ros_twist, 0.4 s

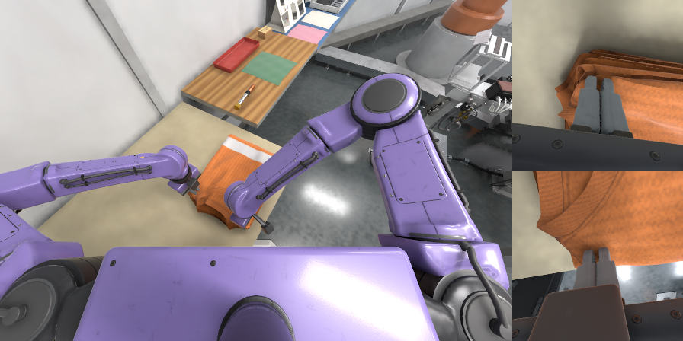R 251 33 880, 0 0 -100, 86 -51 0, 5. L 357 238 884, 0 0 -100, 86 -51 0, 6. Base. Head 0 62. Camera 114 1 1499, 47 0 -88, 0 -100 0

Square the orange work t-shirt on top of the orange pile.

right_twist: {linear: {x: -0.010, y: 0.005, z: -0.001}, angular: {x: 0.00, y: 0.00, z: 0.00}}
right_gripper: {position: 0.008}
left_twist: {linear: {x: -0.006, y: 0.009, z: 0.000}, angular: {x: 0.00, y: 0.00, z: 0.00}}
left_gripper: {position: 0.008}
cmd_vel: {linear: {x: 0.000, y: 0.000}, angular: {z: 0.000}}
head: {pan: 0.00, tilt: 0.00}
